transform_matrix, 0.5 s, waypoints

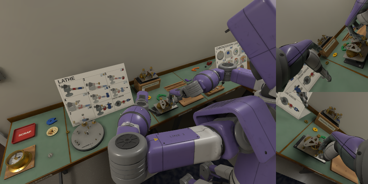R 433 64 76, 0 1 -100, 100 -1 0, 9, tips 13 35 124, 23 59 125, 6 58 124, -11 42 56. L 493 247 120, 41 -19 -89, -75 49 -45, 96, tips 15 12 123, 24 -105 124, 6 -106 125, -10 -40 66. Base. Camera 0 539 713, 66 -34 -67, -45 -89 0
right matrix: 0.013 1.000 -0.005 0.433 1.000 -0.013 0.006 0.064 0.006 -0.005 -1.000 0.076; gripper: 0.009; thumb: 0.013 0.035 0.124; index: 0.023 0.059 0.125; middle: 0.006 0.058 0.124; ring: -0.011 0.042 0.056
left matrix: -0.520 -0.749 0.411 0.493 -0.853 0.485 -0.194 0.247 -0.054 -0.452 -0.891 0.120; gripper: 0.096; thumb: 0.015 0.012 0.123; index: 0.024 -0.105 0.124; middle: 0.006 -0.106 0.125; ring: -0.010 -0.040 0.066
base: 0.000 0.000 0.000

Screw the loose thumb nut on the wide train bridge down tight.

right matrix: 0.136 0.991 -0.004 0.434 0.991 -0.136 -0.005 0.064 -0.006 -0.003 -1.000 0.077; gripper: 0.000; thumb: 0.017 0.048 0.120; index: 0.022 0.053 0.123; middle: 0.006 0.054 0.123
left matrix: -0.516 -0.748 0.417 0.493 -0.854 0.485 -0.187 0.247 -0.063 -0.453 -0.889 0.120; index: 0.024 -0.106 0.124; middle: 0.005 -0.106 0.125
